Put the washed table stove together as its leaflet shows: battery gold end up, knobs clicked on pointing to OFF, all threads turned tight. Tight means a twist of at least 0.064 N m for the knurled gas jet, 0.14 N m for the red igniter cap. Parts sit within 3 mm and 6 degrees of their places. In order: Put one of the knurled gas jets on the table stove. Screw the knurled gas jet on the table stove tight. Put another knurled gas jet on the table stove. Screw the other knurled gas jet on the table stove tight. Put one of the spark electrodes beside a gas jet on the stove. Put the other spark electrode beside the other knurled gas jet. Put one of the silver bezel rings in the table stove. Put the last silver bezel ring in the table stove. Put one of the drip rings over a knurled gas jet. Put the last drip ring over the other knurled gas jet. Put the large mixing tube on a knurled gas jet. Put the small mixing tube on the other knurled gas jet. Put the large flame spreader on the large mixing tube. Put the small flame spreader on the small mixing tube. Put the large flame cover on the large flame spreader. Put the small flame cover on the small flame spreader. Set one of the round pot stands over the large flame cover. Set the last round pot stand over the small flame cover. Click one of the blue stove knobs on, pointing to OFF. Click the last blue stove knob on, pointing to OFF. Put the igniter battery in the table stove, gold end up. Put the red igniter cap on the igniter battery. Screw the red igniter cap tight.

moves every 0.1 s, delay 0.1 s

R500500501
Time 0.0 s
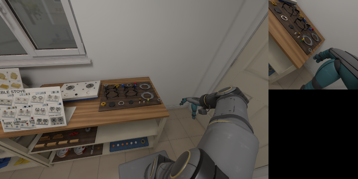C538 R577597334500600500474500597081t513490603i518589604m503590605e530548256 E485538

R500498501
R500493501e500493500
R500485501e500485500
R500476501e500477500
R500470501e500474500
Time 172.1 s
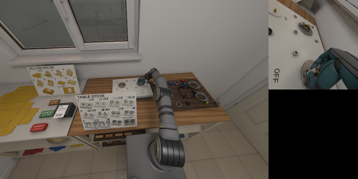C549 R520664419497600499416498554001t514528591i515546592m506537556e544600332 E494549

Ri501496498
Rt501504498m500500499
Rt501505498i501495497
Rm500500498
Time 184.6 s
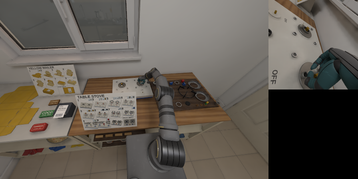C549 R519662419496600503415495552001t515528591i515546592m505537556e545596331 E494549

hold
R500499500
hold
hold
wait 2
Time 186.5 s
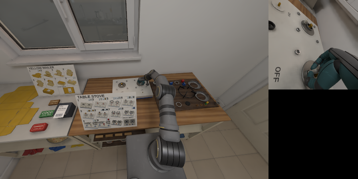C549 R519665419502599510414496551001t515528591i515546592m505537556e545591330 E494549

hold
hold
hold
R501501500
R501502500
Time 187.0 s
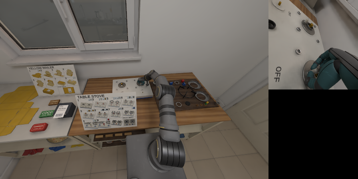C549 R519666419502599511414496551001t515528591i515546592m505537556e545592330 E494549

R501503500
R500502500501500500500
hold
hold
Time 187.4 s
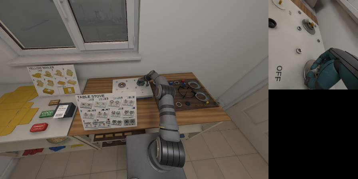C549 R519667419502599511414496551001t515528591i515546592m505537556e545592330 E494549

hold
Rt499502499i500497499
Rt500501500i500499500
Rt500499500i500501500
Ri500502500
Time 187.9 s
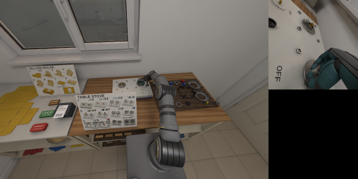C549 R519667419502599511414496551001t515528591i515546592m505537556e545592330 E494549

Rt501498500i500503500
Rt500497500i499503500
Rt500493500i499507500m500500501
Rt499492501m500500502
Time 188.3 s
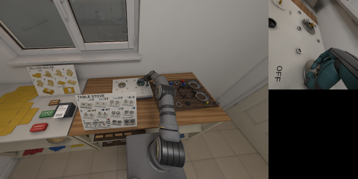C549 R519667419502599511414496551004t515527591i515549592m505537556e545592330 E494549

Rt499495500m500501503
Rt499500500m500500504
Rt500503499i500501499m500500504
hold
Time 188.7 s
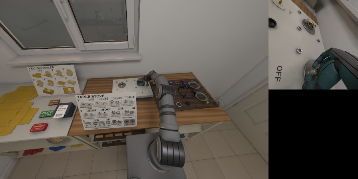C549 R519667419502599511414496551014t514520591i514555592m505537559e545592330 E494549

hold
R501489499t500501500m500500501
R501478499
R501471500
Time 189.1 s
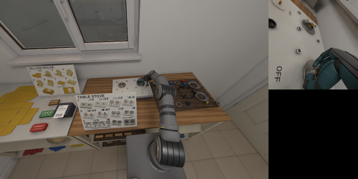C549 R519666419502599511414496551011t514523590i515556591m505537562e545592330 E494549

R500474500
R500483500
hold
hold
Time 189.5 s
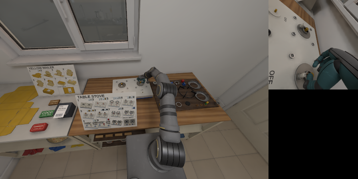C549 R519658419502599511414496551011t514523590i515556591m505537562e545587328 E494549

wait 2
Rt500498504i500503505m500500504
Rt500489511i498513512m499503518
Rt501477513i502525513m499522536
Rt500472509i505528507m499544538
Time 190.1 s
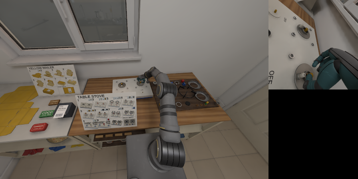C549 R519657419502599511414496551015t514520595i514560597m505536568e544587328 E494549

Rt499476503m501545525
Rt498486500i504506500m501534508
Ri502503499m501518500
hold
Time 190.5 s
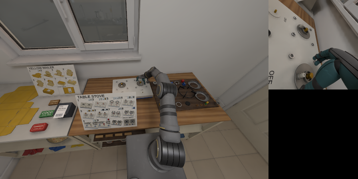C549 R519657419502599511414496551081t514491604i519587605m505581606e544587328 E494549

R501499500t500505501i501498501m500499500
R507497496500502501500t500509501i500492501m500491500
R516494492499504501500m500489500
R531494483499508501500t499506500i500495500m500496500
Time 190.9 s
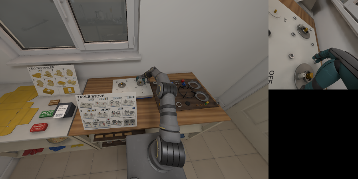C549 R520657418502599511414496551079t513494604i520586605m505586605e545586328 E494549

R545496475499512501500t499502500i500499500
R555498469499516501500t500506501i500498500m500498500
R560499467498517501500t500501500i500499500m500499500
R560500467498517501500t500503500
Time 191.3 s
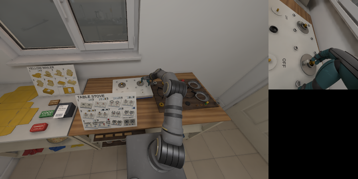C549 R533656411502599511421495562068t513500605i520580606m505581605e552576322 E494549

R560500467498517502500t500498500i500499500m500499500
R560500467498517502500
R560500466498517502500e516483477
R560500467498517501500e514485478
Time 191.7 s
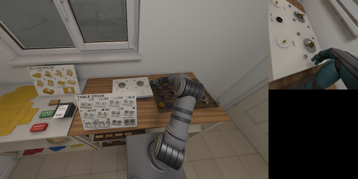C549 R553656400502600508436494576065t513501605i520578605m505579605e560568313 E494549

R560500467498517501500
R560499467498517501500
R560500467498517502500
R560500467498517502500
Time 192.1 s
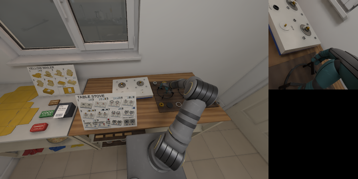C549 R573656389502600506452495588066t513500605i520578605m505578605e565563306 E494549

R560500468498517501500
R560500467498517501500
R559501467498517501500
R555507470498516502500
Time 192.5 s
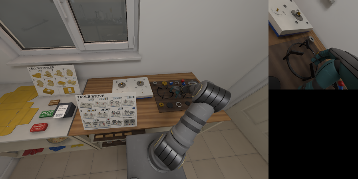C549 R594656378501600504471496596066t513500605i520578605m505578605e570562300 E494549

R549515473498515501500
R534521482499510501500
R519521489
R507516496500502500500
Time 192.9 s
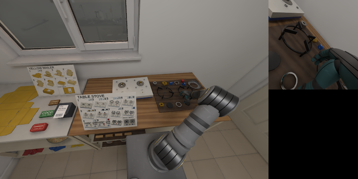C549 R611660368499600502488498599066t513500605i520578605m505578605e576564297 E494549

hold
hold
hold
hold
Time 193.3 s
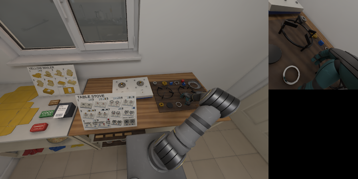C549 R613664367499600502490498599066t513500605i520578605m505578605e578566298 E494549

hold
hold
R499500501
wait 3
R494510500
R490522500
R487535500
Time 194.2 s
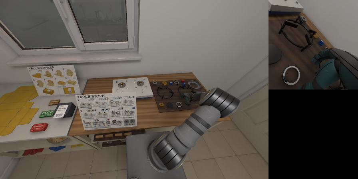C549 R612664367499600502490498599066t513500605i520578605m505578605e578566298 E494549

R490539500
R493534500
R497525500
R499513500
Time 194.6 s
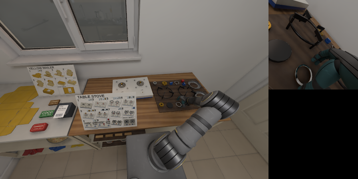C549 R608677367499600502490498599066t513500605i520578605m505578605e583572299 E494549

hold
R500501500
hold
hold
Rt500501500i500498500m500497500
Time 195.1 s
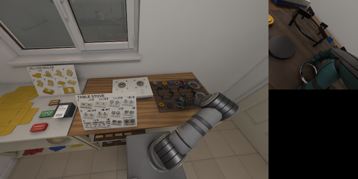C549 R608680367499600502490498599066t513500605i520578605m505578605e585574299 E494549

Rt500503500i500496500m500495500
Ri500496500
Rt500503500i500496500m500495500
Rt500504500i500496500m500495500
Ri500496500m500495500
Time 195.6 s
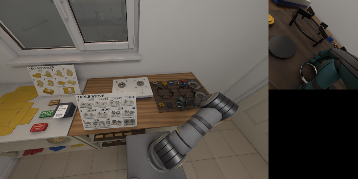C549 R608680367499600502490498599060t513501605i520574605m505573605e585574299 E494549

Rt500504500i500495500m500495500
Rt500504500i500496500m501495500
Rt500504500i500495500m501495500
Rt500505500i501495500m500495500
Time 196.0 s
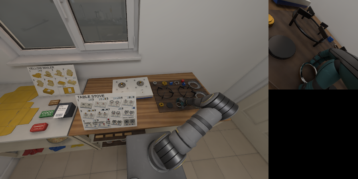C549 R608680367499600502490498599053t513503605i519569605m505568606e585574299 E494549

Ri501495500m500494500
Rt501500500i500495500m500499500
Rt500502500i500499500m500499499
Rt500507500i499498500m500497499
Rt500513500i499497499m500495499
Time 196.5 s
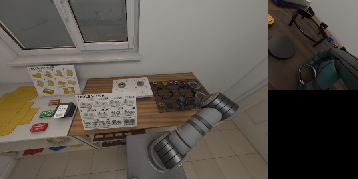C549 R608680367499600502490498599047t513504604i520564606m506563605e585574299 E494549

Rt501513500i499496499m500495499
Rt501514500i500494499m500494499
Rt501513499
hold
hold
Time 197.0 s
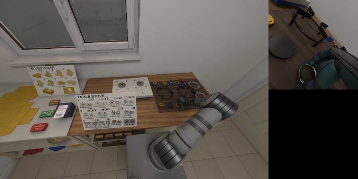C549 R608680367499600502490498599045t513505605i520563605m506563605e585574299 E494549

hold
hold
R500488501
R499475501
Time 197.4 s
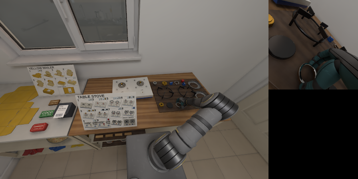C549 R608680367499600502490498599045t513506604i520563605m506563606e585574299 E494549

R494456502
R485446503500499500500
R470450506500492499500
R454463509500485500500
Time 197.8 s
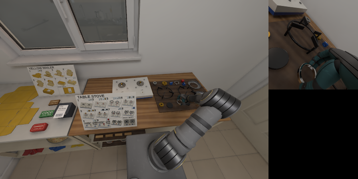C549 R606666368500600502490498599045t513506604i520564605m506563606e579566297 E494549

R441481512500480500500
R434492513500479501500e479490506
R431499513499480500500e481494508
R430500513499480500500e482496510
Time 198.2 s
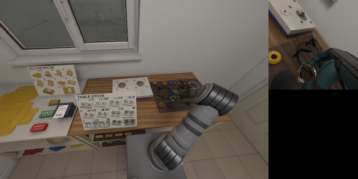C549 R586659371499600502468497595045t513506604i520564605m506563606e570559297 E494549

R430500513500480500500e484498510
R431499514500480500500
R430500514500480501500
R431500514500480500500
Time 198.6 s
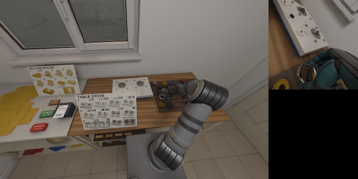C549 R562659376499600502447498585045t513506604i520564605m506563606e564558300 E494549

R430500513500480501500
R431500513500480500500
R430500513500479500500
R431500513500480500500
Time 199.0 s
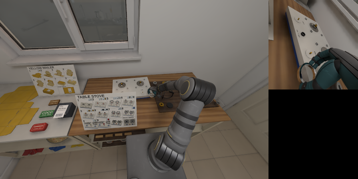C549 R539659380499600501429498570045t513506604i520564605m506563606e558559305 E494549

R431499514500480500500
R431499514500480501500
R431500513500480501500
R431500513500480501500
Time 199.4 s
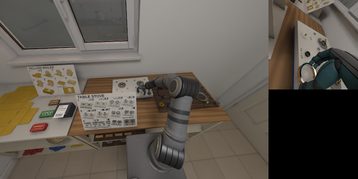C549 R515659385499600501414498551045t513506604i520564605m506563606e551563312 E494549

R431500513501480500500
R431499513501480500500
R433500513501481500500
R438500512500482500500
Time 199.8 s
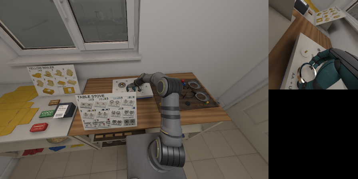C549 R492659389498600500404498529045t513506604i520564605m506563606e541570320 E494549

R451500510500486500500
R465499506500490501500
R482499503501495501500
hold
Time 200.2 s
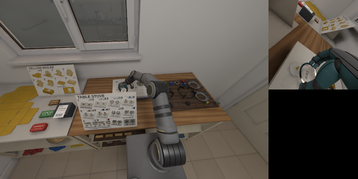C549 R475659392498600500401499513045t513506604i520564605m506563606e531580325 E494549

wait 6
R501499500
hold
hold
R498503495499500498500
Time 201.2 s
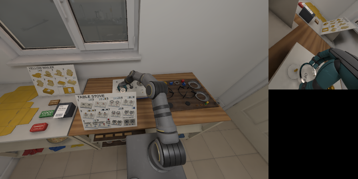C549 R474659392498600501401498512045t513506604i520564605m506563606e530581326 E494549

R496508489499500496500
R494514486499500495500
R495516487500500495500
R496515491500500496500
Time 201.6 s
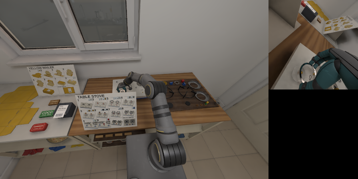C549 R473662389502600500401502512045t513506604i520564605m506563606e529581325 E494549

R498513495
R500509498
R501507500
hold
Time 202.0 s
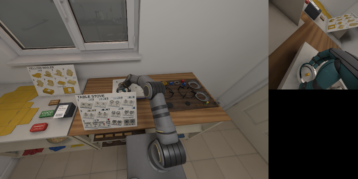C549 R472666387505600500401505512045t513506604i520564605m506563606e527581325 E494549

R501502500
hold
R502500499
R503500499
